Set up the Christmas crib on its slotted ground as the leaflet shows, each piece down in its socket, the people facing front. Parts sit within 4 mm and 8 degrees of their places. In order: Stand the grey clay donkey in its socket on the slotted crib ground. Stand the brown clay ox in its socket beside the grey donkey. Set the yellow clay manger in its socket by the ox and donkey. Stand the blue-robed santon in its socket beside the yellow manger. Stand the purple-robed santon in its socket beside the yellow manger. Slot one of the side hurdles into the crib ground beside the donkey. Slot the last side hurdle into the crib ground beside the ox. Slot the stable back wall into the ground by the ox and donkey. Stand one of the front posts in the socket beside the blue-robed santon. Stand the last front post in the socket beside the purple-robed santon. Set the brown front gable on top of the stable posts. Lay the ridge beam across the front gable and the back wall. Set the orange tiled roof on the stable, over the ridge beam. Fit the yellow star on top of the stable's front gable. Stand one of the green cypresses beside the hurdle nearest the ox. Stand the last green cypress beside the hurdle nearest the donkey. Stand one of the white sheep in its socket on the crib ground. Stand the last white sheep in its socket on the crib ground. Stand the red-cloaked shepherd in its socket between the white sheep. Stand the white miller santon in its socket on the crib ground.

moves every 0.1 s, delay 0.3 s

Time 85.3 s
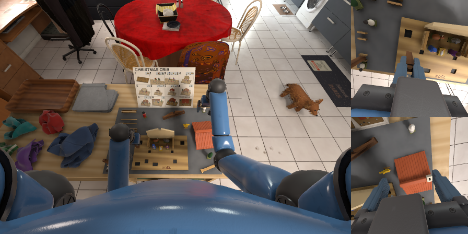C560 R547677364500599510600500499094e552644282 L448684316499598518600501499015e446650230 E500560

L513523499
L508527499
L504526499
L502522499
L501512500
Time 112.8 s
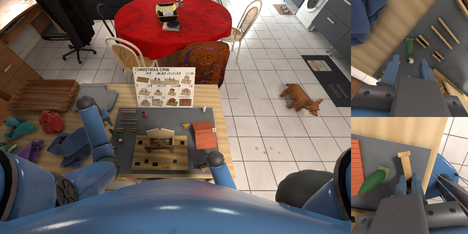C560 R554716290516599505534500406013e562644210 L398691345500600500586500551043e432646275 E500560

R494465503500488500500
R487461506500486500500
R478463510500484500500
R470470515500484500500
R464478518500484500500
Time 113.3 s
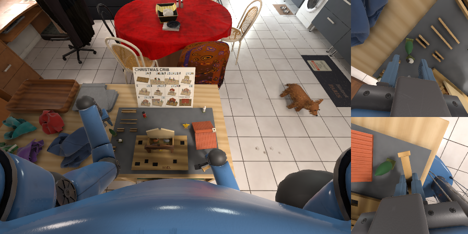C560 R552704291515599508548500412013e563644209 L398691345500600500586500551043e432646275 E500560

R459484520499484500500
R455487521499483501500
R453489522500482501500
R453490521500482500500
R452489521500482500500
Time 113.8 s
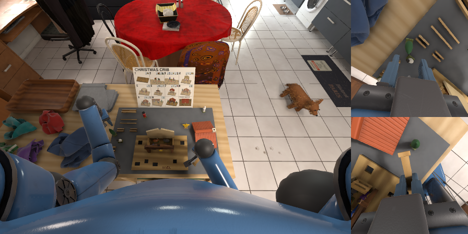C560 R533690300512598512573500431013e566648223 L398691345500600500586500551043e432646275 E500560

R453489522500482501500
R453490522500482501500
R453490521500483501500
R453489521500483501500
R454489521500483501500
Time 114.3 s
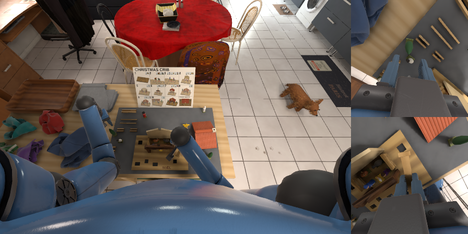C560 R509685312508598515590499457013e554652245 L398691345500600500586500551043e432646275 E500560

R458491519500484500500
R468497514500487500500
R478501510500491501500
R488504506501495501500
R495505502501497501500
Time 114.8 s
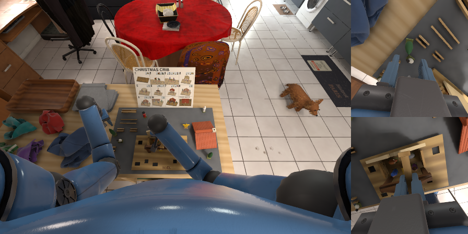C560 R482680324502599517600499491013e537649261 L398691345500600500586500551043e432646275 E500560

hold
hold
hold
hold
R500501501499500499500
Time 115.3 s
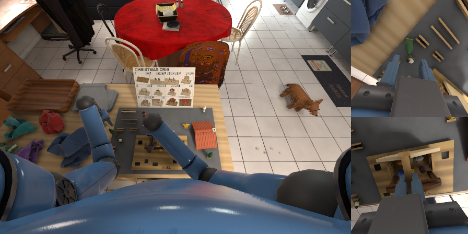C560 R477682326500598517600501499013e533648264 L398691345500600500586500551043e432646275 E500560

R500503502
R500503501
R500503500
R500505499
R500506499
R500506500
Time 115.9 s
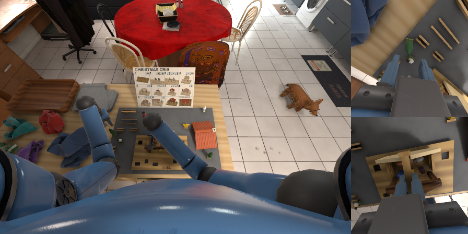C560 R477683327501599516600500499013e533647265 L398691345500600500586500551043e432646275 E500560

R500506500
R500506500
R500505500
R500505500
R500506499
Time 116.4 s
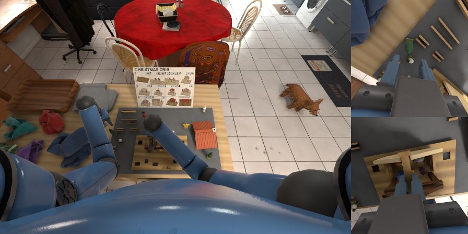C560 R477686327501599516600500499013e534648264 L398691345500600500586500551043e432646275 E500560

hold
hold
hold
R500502500500500500510
R500502500500500500504
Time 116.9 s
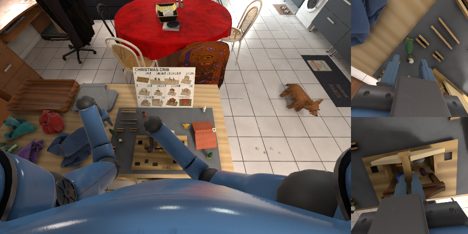C560 R477688327501599517600500499013e534648264 L398691345500600500586500551043e432646275 E500560

hold
hold
hold
hold
hold
R501499500
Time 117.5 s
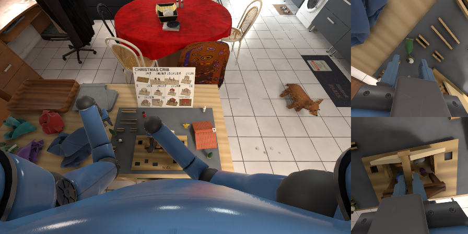C560 R477689327501599517600500499017e534648264 L398691345500600500586500551043e432646275 E500560

R501497500
R500489500500499500500
R500482500500498500520
R502485501500497500500
R505491502500496500500
R509494502500493500500
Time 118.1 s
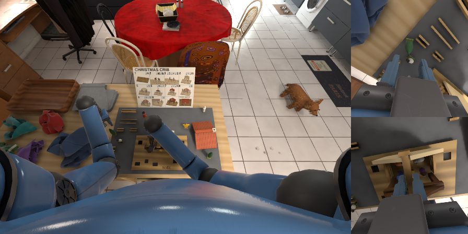C560 R477686327500599517600500500017e534648264 L398691345500600500586500551043e432646275 E500560

R515495504500490500500
R529498508500481500500
R543500511500473500500
R549502512500469500500
R549504513500469500500
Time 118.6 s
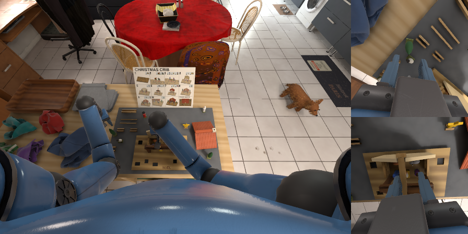C560 R483681329498599517599500515037e536648264 L398691345500600500586500551043e432646275 E500560

R549507513500469499500
R548510512500468499500
R546513511500468500500
R546517511500469500500
R546520511500469499500
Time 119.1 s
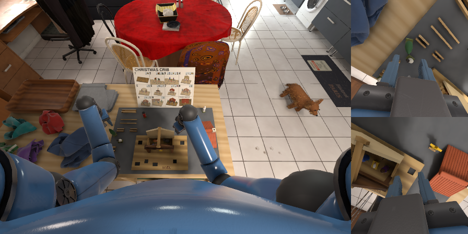C560 R510684335488599512574500567037e547651259 L397691345500600500586500551043e432646275 E500560

R545522511501469499500
R543522510501470500500
R539520509500472500500
R531516508500477499500
R522511505501484499500
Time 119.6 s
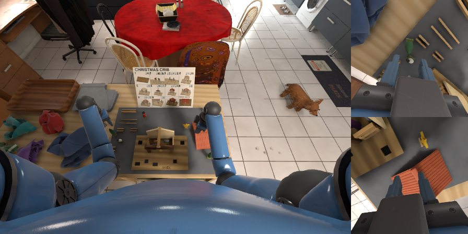C560 R536694341483598503523501597037e552651260 L398691345500600500586500551043e432646275 E500560

R511505502501492499500
R504501501500497499500
hold
hold
R499510501
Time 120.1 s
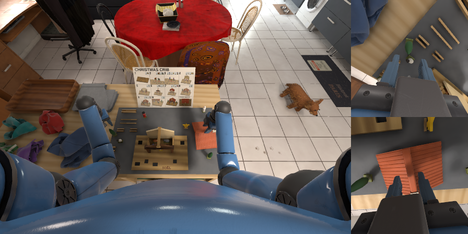C560 R548701344483598498492500600037e555650265 L398691345500600500586500551043e432646275 E500560

R499520501501500500500
R500521500
R500517500
R500509500
hold
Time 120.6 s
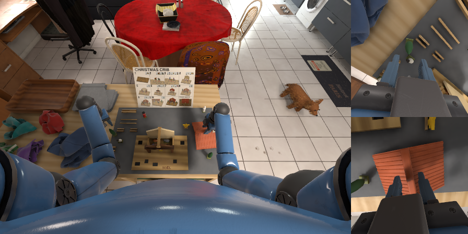C560 R548706344483599498491500600037e555650265 L398691345500600500586500551043e432646275 E500560

hold
R500500500500500500463
hold
hold
hold
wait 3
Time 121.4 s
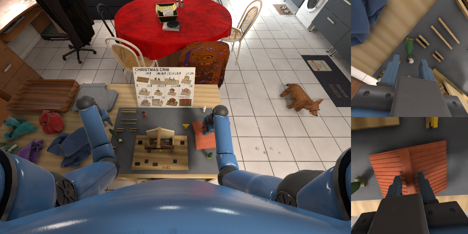C560 R548710344483599499491500600036e555650265 L398691345500600500586500551043e432646275 E500560

hold
R500498500
R500494500
R500488500
R500483499
R500481499
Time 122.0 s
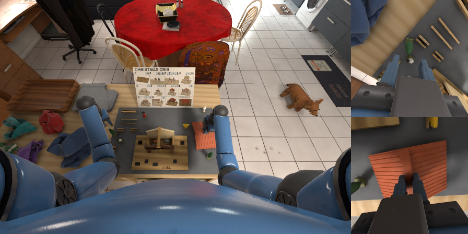C560 R548710344483599499491500600018e555650265 L398691345500600500586500551043e432646275 E500560

R500487500
hold
hold
hold
R497488499501506500500
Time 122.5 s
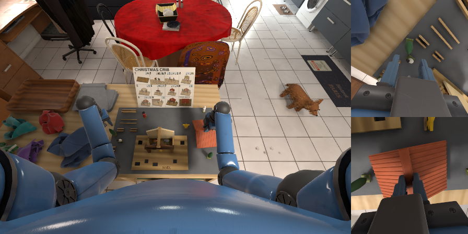C560 R548702344483599499491500600018e555650265 L398691345500600500586500551043e432646275 E500560

R492476498502512500500
R484468496501517500500 L500499499
R476463495501522501500
R470463494502524501500
R466465493503524502500
R464466493505525504500
